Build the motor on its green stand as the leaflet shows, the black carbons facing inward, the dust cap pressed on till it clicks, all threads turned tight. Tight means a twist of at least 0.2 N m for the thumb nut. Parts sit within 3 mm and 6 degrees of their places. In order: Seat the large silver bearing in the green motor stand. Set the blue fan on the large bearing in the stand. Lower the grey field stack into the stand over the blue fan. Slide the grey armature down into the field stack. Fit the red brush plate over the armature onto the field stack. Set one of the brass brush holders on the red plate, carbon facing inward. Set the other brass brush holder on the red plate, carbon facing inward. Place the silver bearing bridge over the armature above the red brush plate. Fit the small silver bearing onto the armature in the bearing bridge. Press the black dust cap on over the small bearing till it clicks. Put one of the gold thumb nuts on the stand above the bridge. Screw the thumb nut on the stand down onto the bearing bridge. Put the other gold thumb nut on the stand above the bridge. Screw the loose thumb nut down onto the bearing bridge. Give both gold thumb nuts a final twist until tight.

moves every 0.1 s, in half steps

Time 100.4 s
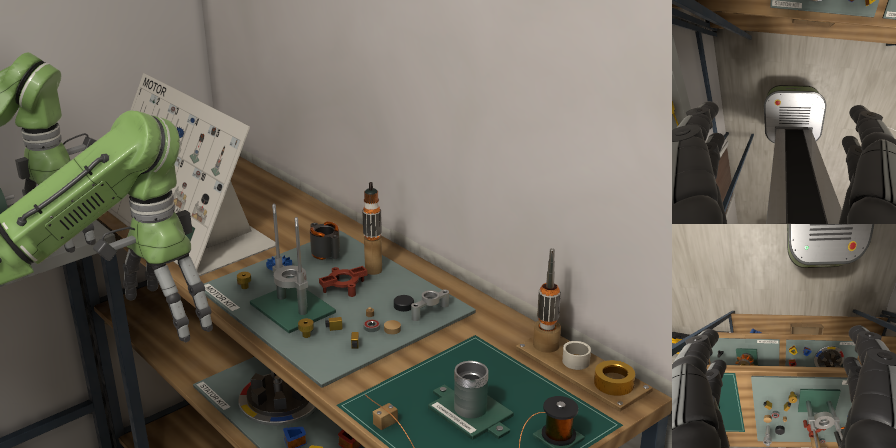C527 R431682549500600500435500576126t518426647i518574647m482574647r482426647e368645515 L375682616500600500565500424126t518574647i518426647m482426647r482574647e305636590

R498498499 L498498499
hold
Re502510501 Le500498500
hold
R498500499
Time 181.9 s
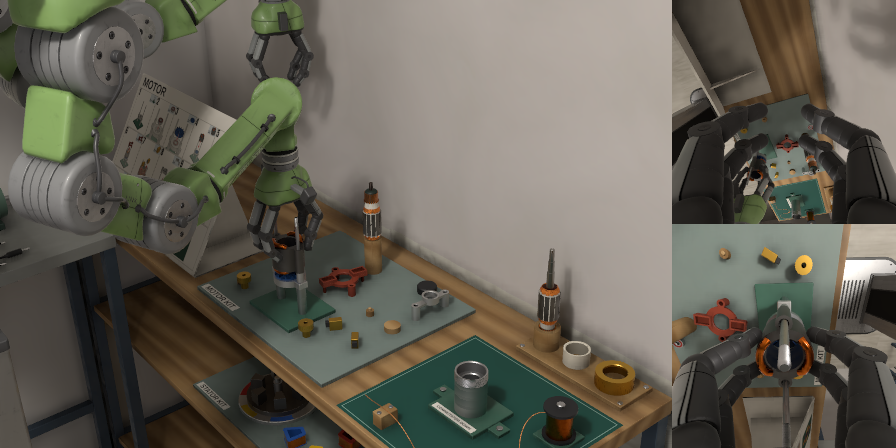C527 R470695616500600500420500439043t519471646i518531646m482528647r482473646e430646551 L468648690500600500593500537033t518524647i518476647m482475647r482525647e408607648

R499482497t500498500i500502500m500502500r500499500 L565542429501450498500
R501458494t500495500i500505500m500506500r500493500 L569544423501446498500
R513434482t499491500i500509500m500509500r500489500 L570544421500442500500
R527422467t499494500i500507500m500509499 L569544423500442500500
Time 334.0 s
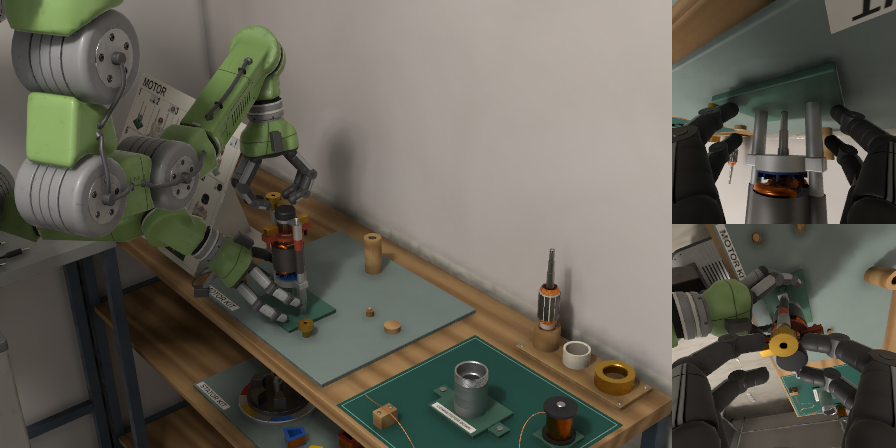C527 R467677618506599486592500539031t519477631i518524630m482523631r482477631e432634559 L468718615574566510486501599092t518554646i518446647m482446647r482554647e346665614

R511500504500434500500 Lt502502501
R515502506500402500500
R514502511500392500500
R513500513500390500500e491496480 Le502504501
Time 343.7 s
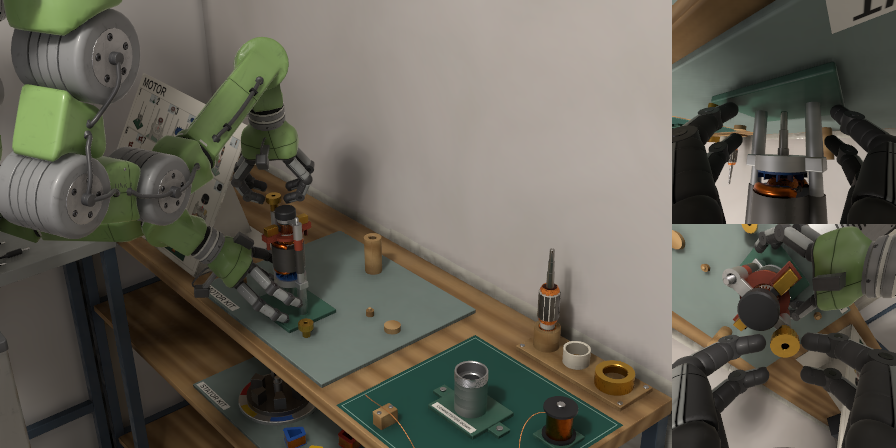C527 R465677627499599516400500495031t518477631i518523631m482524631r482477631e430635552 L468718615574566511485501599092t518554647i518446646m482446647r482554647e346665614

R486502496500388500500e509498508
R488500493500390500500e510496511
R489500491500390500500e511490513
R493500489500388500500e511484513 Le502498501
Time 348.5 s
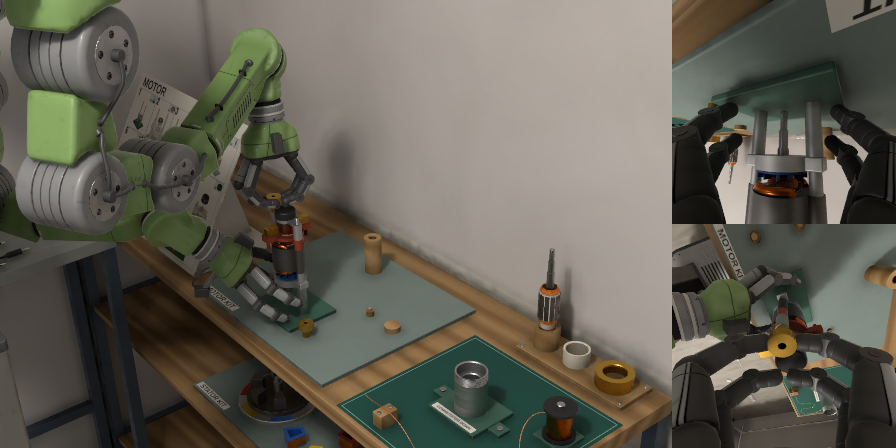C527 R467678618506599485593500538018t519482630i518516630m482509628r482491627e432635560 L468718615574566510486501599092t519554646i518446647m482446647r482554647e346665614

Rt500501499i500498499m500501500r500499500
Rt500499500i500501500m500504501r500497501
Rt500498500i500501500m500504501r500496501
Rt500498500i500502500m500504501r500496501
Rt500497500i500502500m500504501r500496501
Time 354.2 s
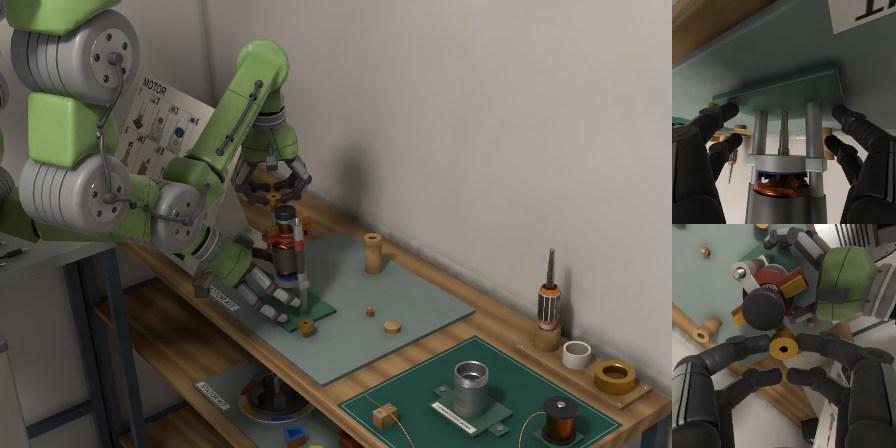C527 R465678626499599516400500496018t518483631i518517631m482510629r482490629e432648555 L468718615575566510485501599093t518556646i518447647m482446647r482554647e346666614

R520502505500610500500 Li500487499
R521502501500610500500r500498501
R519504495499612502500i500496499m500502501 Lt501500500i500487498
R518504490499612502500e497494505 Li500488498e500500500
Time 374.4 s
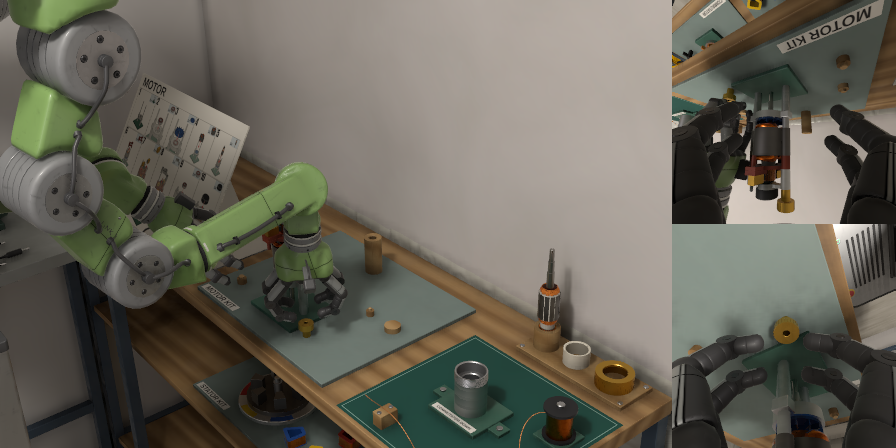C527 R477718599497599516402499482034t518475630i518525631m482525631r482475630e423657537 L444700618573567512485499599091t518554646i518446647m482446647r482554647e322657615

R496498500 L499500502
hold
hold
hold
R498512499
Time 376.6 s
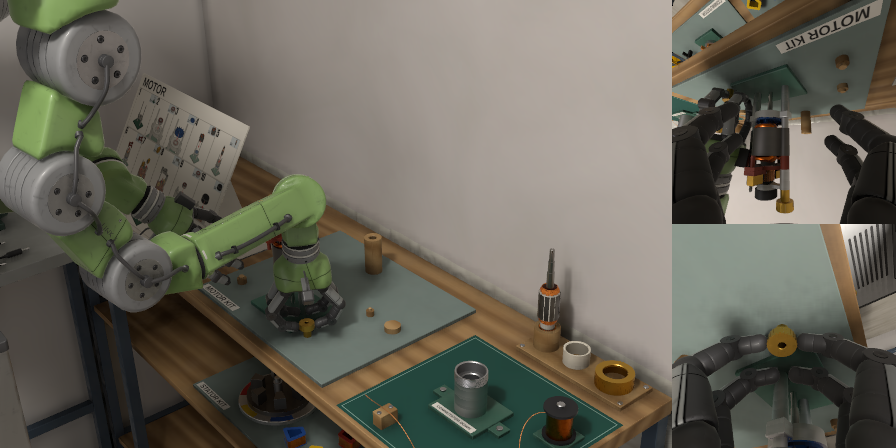C527 R476723599497599516402500482025t518478630i518519630m482511631r482488630e422658536 L444700618573567512485499599091t518554646i518446647m482446647r482554647e322657615

Rm500495500r500505500
Rm500495500r500505500
Rt500503500m500498500r500502500
Rt500507499i500495498m500495497r500504497
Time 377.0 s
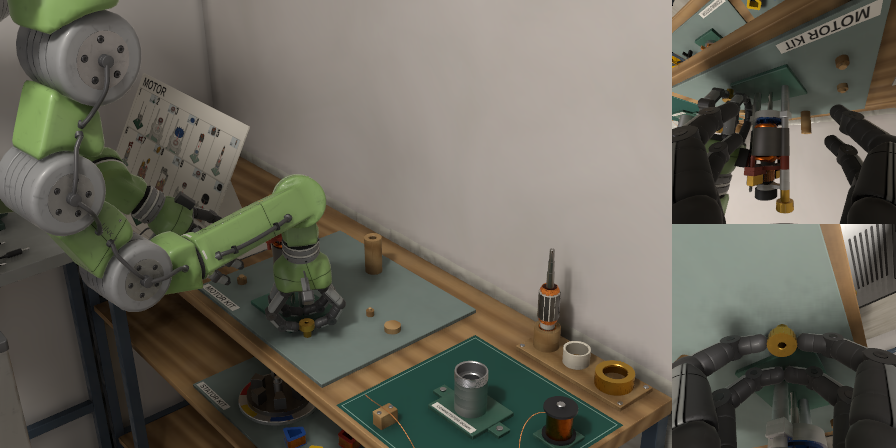C527 R476723599497599516402500482024t518479630i518519630m482507631r482493631e422658536 L444700618573567512485499599091t518554646i518446647m482446647r482554647e322657615

Rt500505500i500498500m500497499r500503499
Ri500499500m500498499r500501499
Rt500504498i500495498m500494497r500505497
Rt500507496i500490495m500490493r500510494
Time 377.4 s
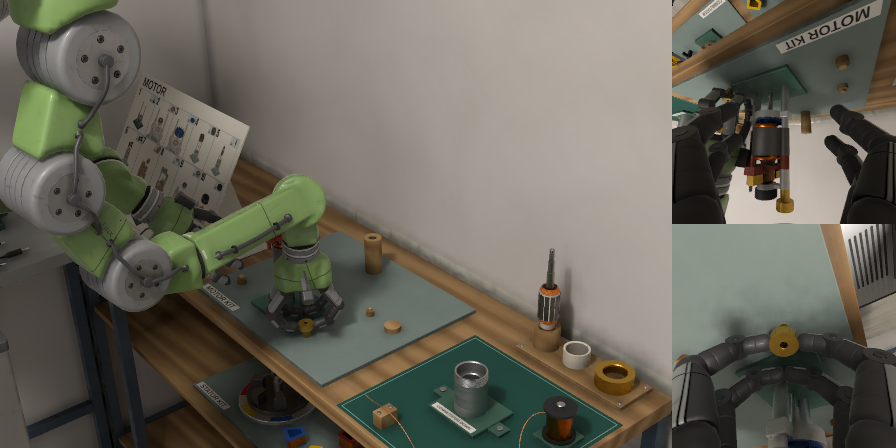C527 R476723599497599516402500482020t518482631i518519630m482506631r482493630e423658536 L444700618573567512485499599091t518554646i518446647m482446647r482554647e322657615

Rt500509495i500487493m500487491r500513492
Rt500508496i500488494m500488492r500512493
Rt500509496i500487494m500487492r500512493
hold
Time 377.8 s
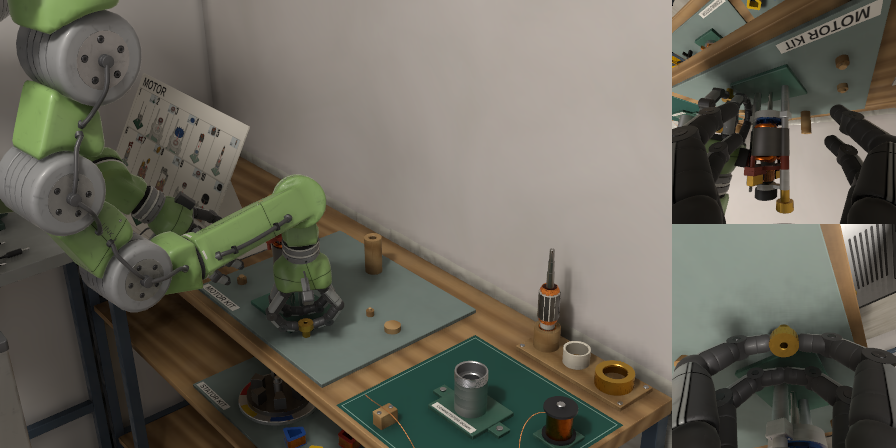C527 R476723599497599516402500482018t518484630i518518629m482505630r482494629e422658536 L444700618573567512485499599091t518554646i518446647m482446647r482554647e322657615

hold
R498478499
R498452499
R498422499 L498500499
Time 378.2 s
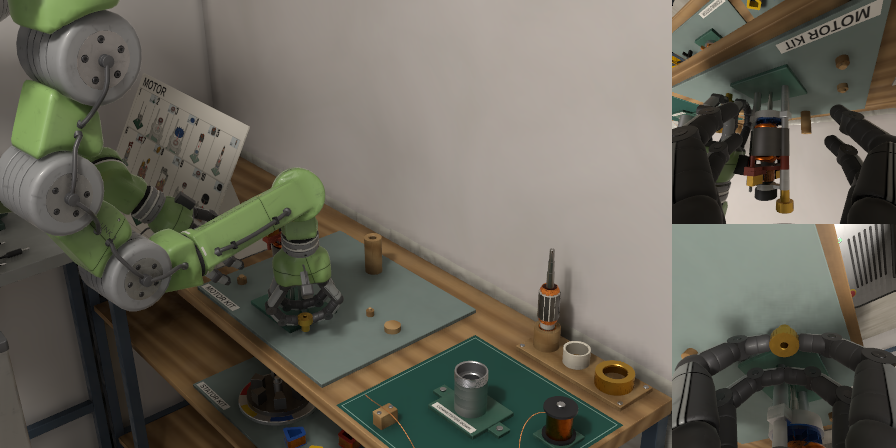C527 R476719599497599516402500482018t518484630i518518629m482505630r482494630e422657536 L444700618573567512485499599091t518554646i518446647m482446647r482554647e322657615

R498402499
R500386500
R500378500 L501502498
R500376500497498501500 L513510494
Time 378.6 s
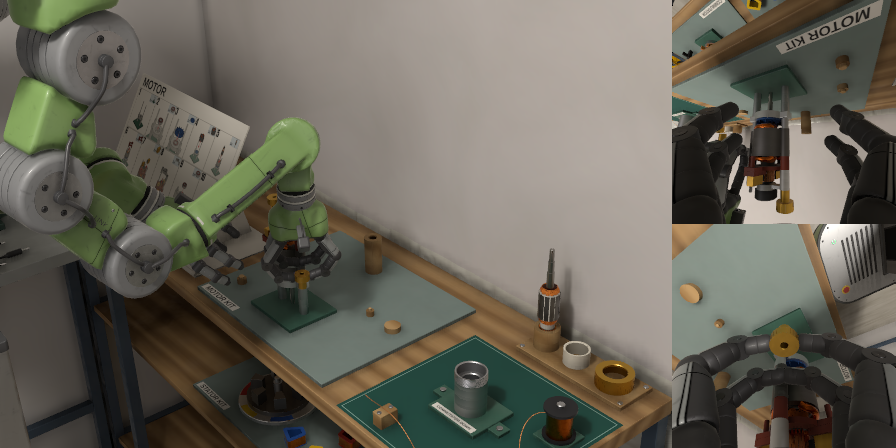C527 R476696599498599516402501482018t518484630i518518629m482505630r482494630e424652537 L444700618573567512485499599091t518554646i518446647m482446647r482554647e322657615

R498378503497492501500 L529520490
R494394515499470502500 L546532485
R489414526499446502500 L559542484
R488440532499430502500 L564550489
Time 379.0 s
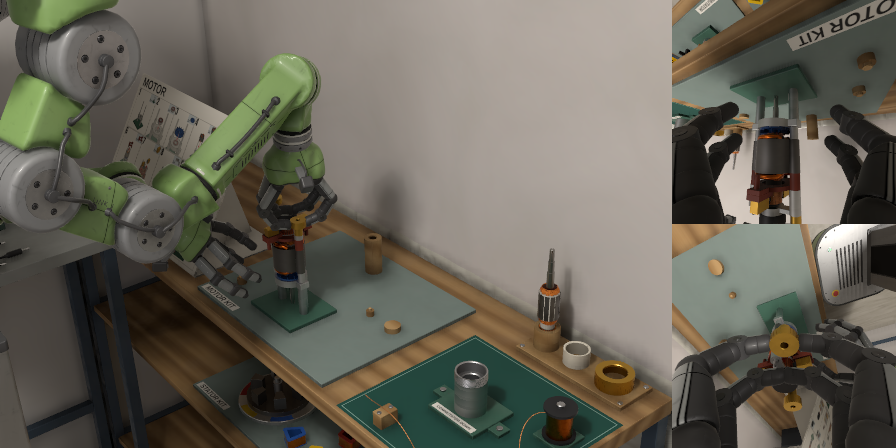C527 R475674602495599515407500463018t518484630i518518629m482505630r482494630e428641542 L453706615573567512485499599091t518554646i518446647m482446647r482554647e331661616

R486460536500424500500 L564550494
R485476537500422500500 L556546500
R484488535500424500500e518470529 L546538504
R487512525500444500500e513498522 L529532506e525506496
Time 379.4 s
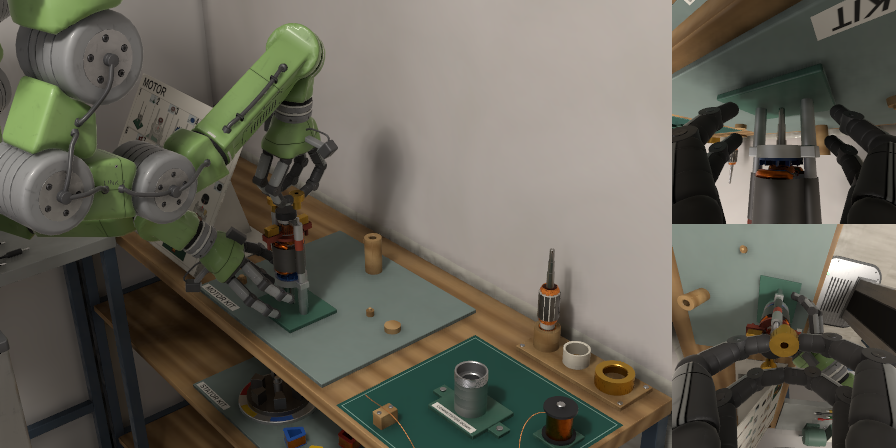C527 R472669609487599509440500420018t518484630i518518629m482505630r482494630e432631548 L466716615573567512485499599091t518554646i518446647m482446647r482554647e343665614

R492530514501466498500 L515526502
R495524504 L502524501
R498510499502496501500 L496528500
hold
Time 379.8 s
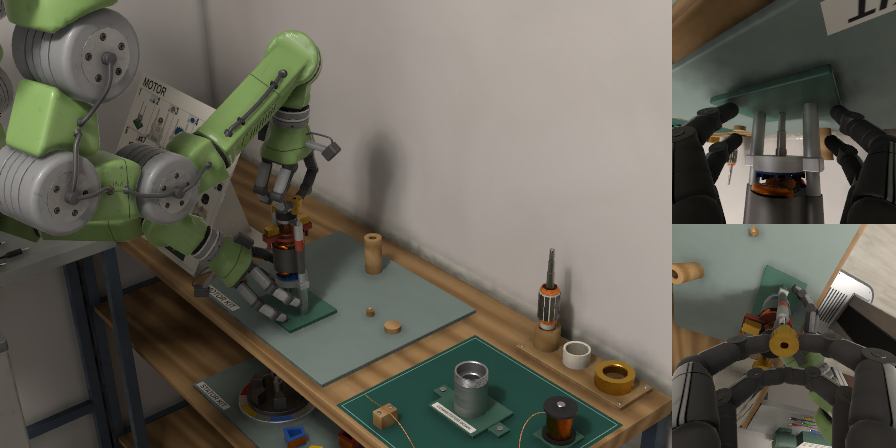C527 R470673611486599507453500412018t518484630i518518629m482505630r482494630e433633550 L468718615574566511485501599091t518554646i518447645m482446647r482554647e346665614

L495528501i500499502
Li500498502
Lt501499501i500497502
hold
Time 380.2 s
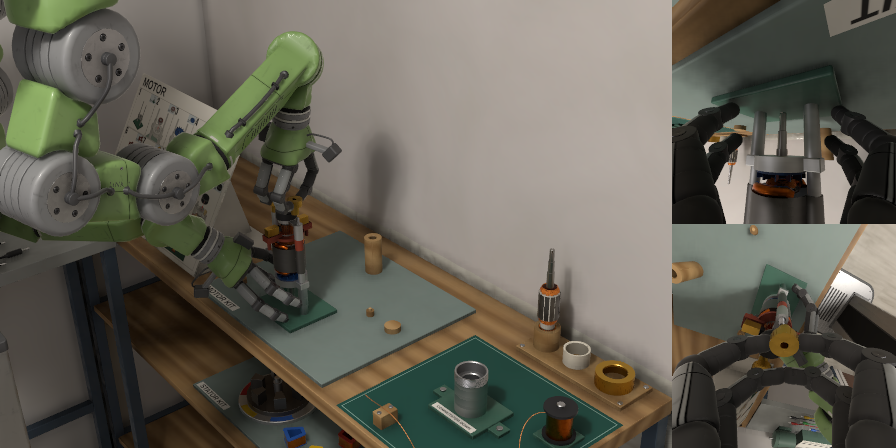C527 R471673611486599508453500412018t518484630i518518629m482505630r482494630e433634550 L468718615574566510486501599091t518555646i518448646m482446647r482554647e345665614

hold
R506500501 Li500496502
hold
R506502501 Lt502499500
Lt502498500i500495501
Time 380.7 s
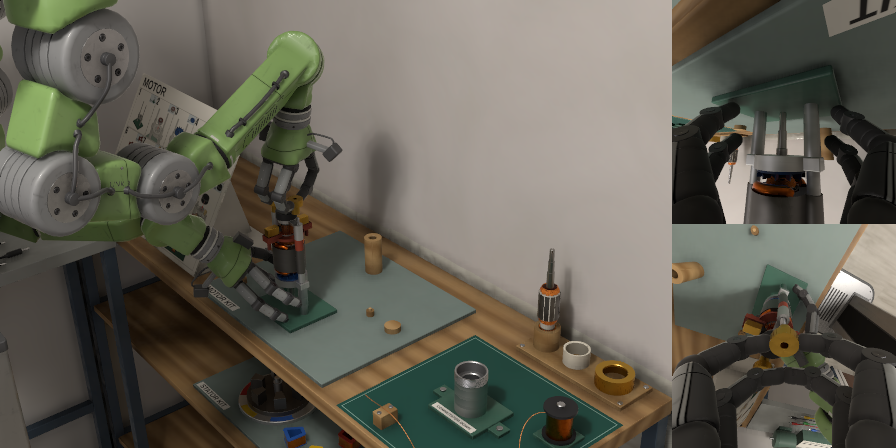C527 R471673611486599508453500412018t518484630i518518629m482505630r482494630e433634550 L468718615574566510486501599091t518555647i518448647m482446647r482554647e345665614

R505500499
Li500494501
R504504500
R504510500
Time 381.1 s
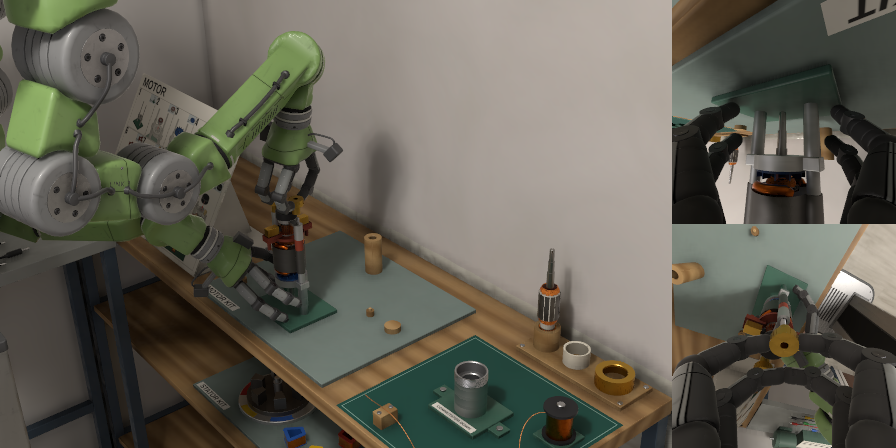C527 R471673611486599508453500412018t518484630i518518629m482505630r482494630e433634550 L468718615574566510486501599091t518554647i518447647m482446647r482554647e345665614

R504514500 Li500494501
R504514500 Li500493501
R504514500 Li500493500
R504514500
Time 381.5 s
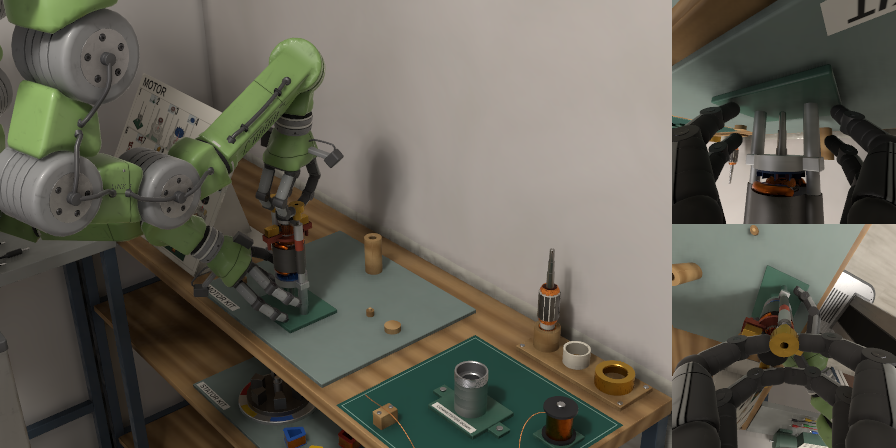C527 R471676611486599508453500412018t518484630i518518629m482505630r482494630e433635550 L468718615575566510486501599091t518554647i518447647m482446647r482554647e345665614

R504512498
Rt500509495i500488495 Li500492500
hold
hold
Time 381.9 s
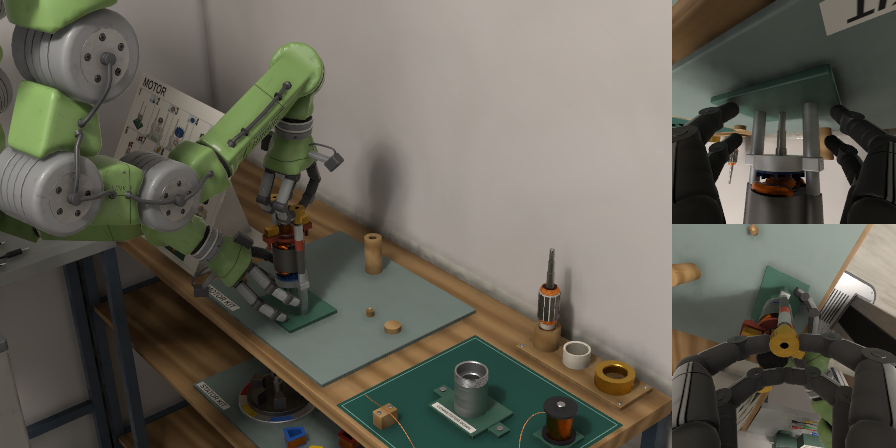C527 R471677611486599508453500412018t518484630i518518630m482505630r482494630e433636550 L468718616574566510486501599091t518554646i518447647m482446647r482554647e345665614

R507500504500544500500t500512493i500482491m500482488r500517489
R513498510500590500500t500514492i500480490m500481487r500519488
R517496510500612500500m500480486r500520487 Li500492500
R516498507500612500500 Lt502499501
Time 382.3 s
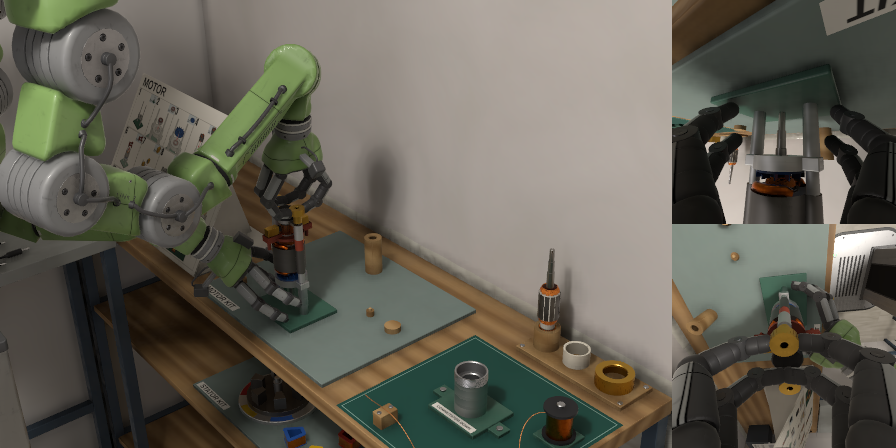C527 R474677613493599514411500454017t518484631i518517630m482505630r482495630e433642549 L468718616574566510486501599091t518554646i518447647m482446647r482554647e345665614

R519498504502612501500t501514491i500480489
R518498501502612501500 Li500491500
R518498497500612500500
R517498494500612500500e496512502
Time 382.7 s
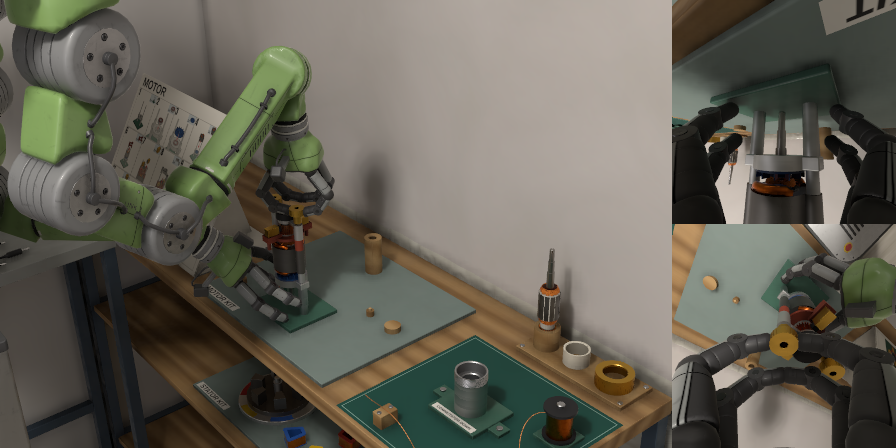C527 R478677614506599515405501532017t519484631i518517630m482505630r482495630e432649549 L468718616574566510486500599091t519553647i518447646m482446647r482554647e345665614

R517498491500614500500e496504502
R513500489499614502500e499496506
R510500487499614502500e499490506 Lt501499500
R508498486500612500500e496478502 Le504496500
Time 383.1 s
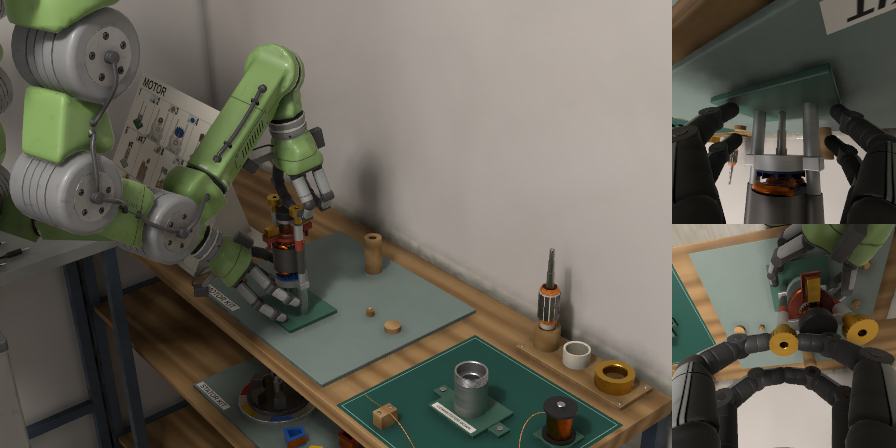C527 R480677611515599507458500591017t519484631i518517630m482505630r482495630e432649550 L468718615574566510486500599091t519554647i518447647m482446647r482554647e345665614

R505498484500612500500e496472502 Li500490500e503502502
R502498485502612501500e498464503 Lt501499500e503506502
R499498486502612501500e500458504 Le502504501
R495498485500612500500e501454505 Le504502500
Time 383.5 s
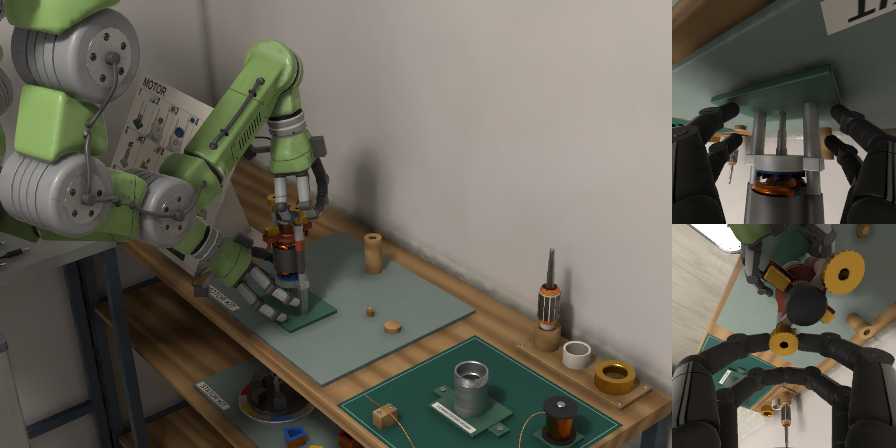C527 R481677607516599495536499593017t519484631i518517630m482505630r482495630e431643550 L468718615574566510486501599091t519554647i518447647m482446647r482554647e345665614

R493498489499614502500e505454508 Lt501499500i500489500e502500501
R490498489501614503500e507460509 Le502500501
R488498493502612501500e510476511
R489498496500604500500e512488512 Li500488500
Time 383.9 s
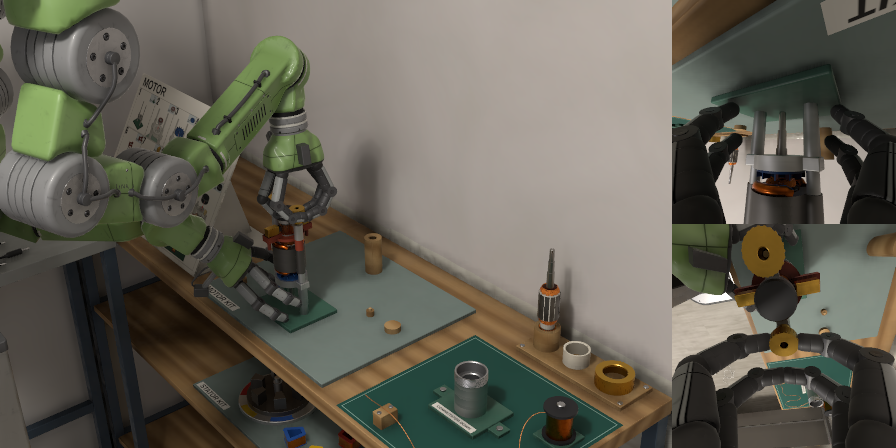C527 R478677604507599485592499539017t519484631i518517630m482505630r482495630e432636552 L468718615574566510486501599091t518554647i518447647m482446647r482554647e345665613

R493498500500568500500e508494510 Li500488499
Lt501499500
hold
R503498502 Li500487499
Rt499511494i500484492m500484490r500515490
Rt500504498i500494498m500494497r500506497
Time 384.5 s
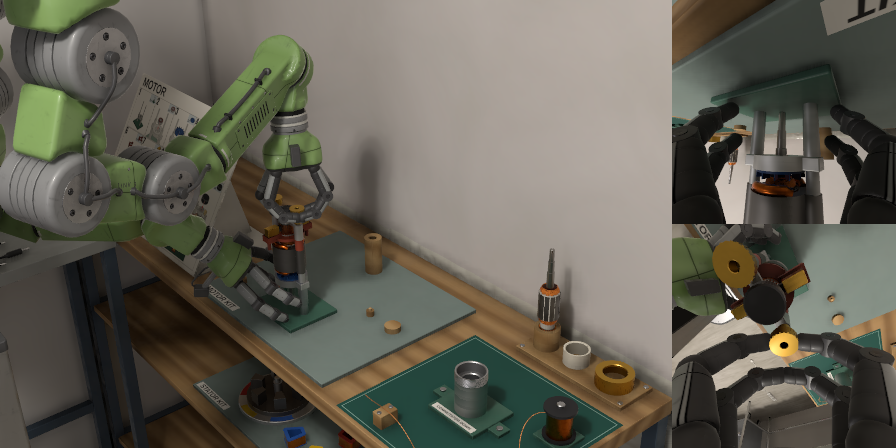C527 R477677604504599484598499519017t519484631i518517630m482505630r482495630e433635552 L468718616574566510486501599091t518554646i518447646m482446647r482554647e345665613

Rt500499500i500500501m500500501r500500501
Ri500501500m500501500r500499500
Rt500499499i500502499m500501499r500499499 Li500487499
R503500502499500502500t500498499i500502499m500502499r500498499
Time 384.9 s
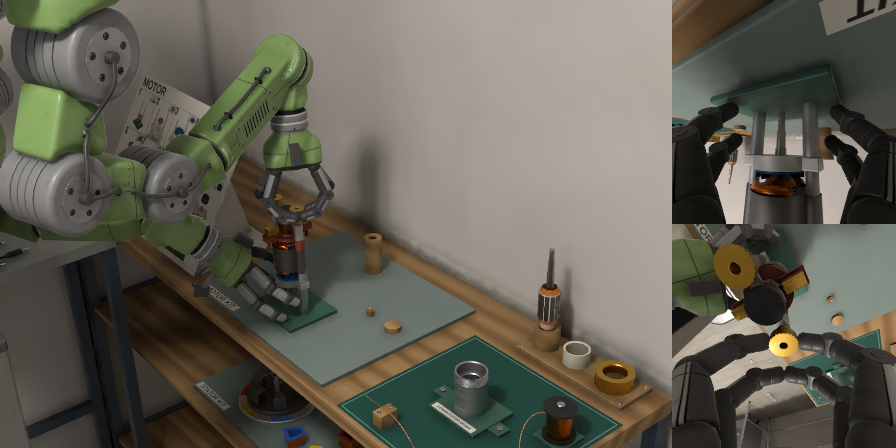C527 R477677604504599484598499519021t519482631i518519631m482507631r482493631e433635553 L468718616574566510486501599091t518554646i518446646m482446647r482554647e345665614

Rt500495499i500505499m500506499r500493499
R503502499t500490500i500509500m500516500r500484500
Rt500493500i500507500m500515500
Rt500498500i500502500
